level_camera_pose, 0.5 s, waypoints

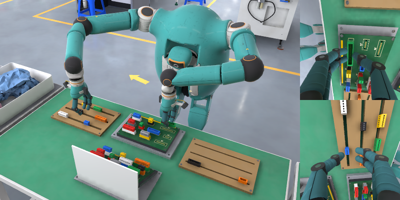R -296 790 1018, 3 100 4, 44 -5 89, 26, tips 0 -22 146, 12 21 147, -12 21 147. L 93 801 950, 4 100 6, -45 7 -89, 10, tips 0 14 145, 12 -13 146, -12 -12 147. Base. Camera 880, 1 58 81, 100 -2 0
R426698505503600504544495589026t500500500i500500500m500500500 L523700487504600506455507411010t500500500i500500500m500500500 B500500500

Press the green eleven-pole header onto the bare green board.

R400700515502600505544495589025 L523705488503600507455507411000t500485493i500511495m500514494
